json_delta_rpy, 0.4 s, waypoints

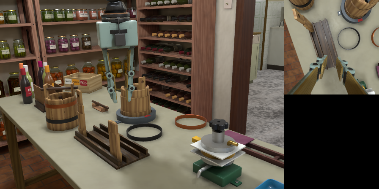R 767 478 985, 0 -1 -100, -64 -77 1, 33. Base. Camera 173 1146 1243, 58 -76 -28, -80 -59 -4

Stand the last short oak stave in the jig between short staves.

{"arm": {"position": {"x": -36.3, "y": 88.9, "z": -25.1}, "rotation": {"roll": 0.9, "pitch": 0.2, "yaw": 22.8}}, "base": {"forward": -0.1, "left": 0.0, "turn_left": 0.0}}
